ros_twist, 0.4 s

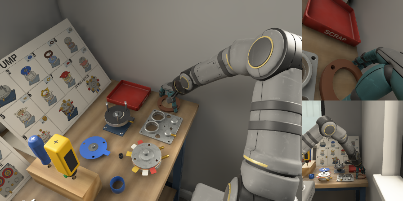R 376 -398 11, 2 -1 -100, 82 -58 2, 81, tips 12 -11 103, 18 85 105, 4 85 105. Base. Camera 143 204 638, 33 -64 -69, -90 -43 -3

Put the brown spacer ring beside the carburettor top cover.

twist: {linear: {x: 0.000, y: 0.000, z: 0.000}, angular: {x: 0.00, y: 0.00, z: 0.00}}
gripper: {position: 0.081}
thumb: {thumb_x: -0.002, thumb_y: -0.037, thumb_z: -0.011}
index: {index_x: 0.000, index_y: 0.027, index_z: -0.005}
middle: {middle_x: 0.000, middle_y: 0.016, middle_z: -0.001}
cmd_vel: {linear: {x: 0.000, y: 0.000}, angular: {z: 0.000}}
